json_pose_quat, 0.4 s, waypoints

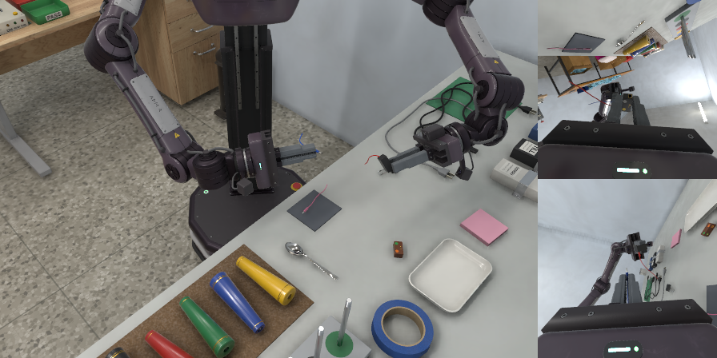R 540 107 205, -6 99 12, 28 14 -95, 4. L 572 284 184, 23 -95 -23, 89 10 45, 17. Camera 1262 -36 850, -71 6 -70, 8 100 0
{"right": {"position": [0.540, 0.107, 0.205], "rotation": [0.744, -0.652, -0.117, -0.085], "gripper": 0.004}, "left": {"position": [0.572, 0.284, 0.184], "rotation": [0.564, 0.621, 0.482, -0.255], "gripper": 0.017}}

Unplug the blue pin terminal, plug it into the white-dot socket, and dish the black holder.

{"right": {"position": [0.563, 0.164, 0.212], "rotation": [0.744, -0.653, -0.114, -0.087], "gripper": 0.000}, "left": {"position": [0.577, 0.250, 0.222], "rotation": [0.686, 0.462, 0.488, -0.279], "gripper": 0.001}}
